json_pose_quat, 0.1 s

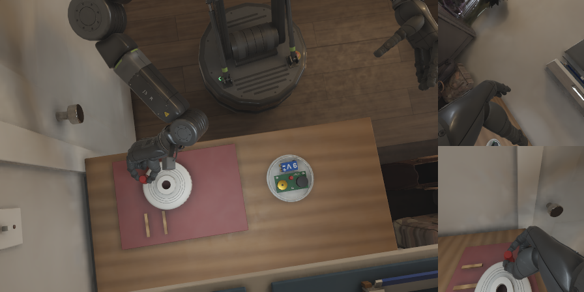R 482 -537 918, 55 -33 -77, -51 -86 0, 7, tips 15 30 124, 16 60 125, 7 44 67, -9 40 59, -21 40 54. L 455 72 1162, 65 -76 -5, -76 -65 4, 96, tips 15 12 123, 21 -106 124, 4 -106 125, -13 -107 122, -28 -104 102. Base. Camera 576 -360 1826, -12 4 -99, 30 95 0
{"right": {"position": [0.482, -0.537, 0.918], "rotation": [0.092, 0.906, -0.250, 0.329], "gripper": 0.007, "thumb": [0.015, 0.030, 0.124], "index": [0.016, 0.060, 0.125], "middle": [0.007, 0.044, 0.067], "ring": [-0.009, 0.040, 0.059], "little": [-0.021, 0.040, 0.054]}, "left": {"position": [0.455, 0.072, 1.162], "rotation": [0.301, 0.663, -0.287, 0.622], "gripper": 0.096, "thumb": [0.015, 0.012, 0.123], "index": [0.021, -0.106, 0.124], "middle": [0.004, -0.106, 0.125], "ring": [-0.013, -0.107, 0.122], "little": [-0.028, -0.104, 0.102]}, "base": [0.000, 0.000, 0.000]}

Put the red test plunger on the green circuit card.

{"right": {"position": [0.499, -0.486, 0.919], "rotation": [0.070, 0.920, -0.190, 0.336], "gripper": 0.000, "thumb": [0.016, 0.043, 0.120], "index": [0.018, 0.046, 0.120], "middle": [0.007, 0.044, 0.064], "ring": [-0.010, 0.041, 0.057], "little": [-0.021, 0.041, 0.053]}}
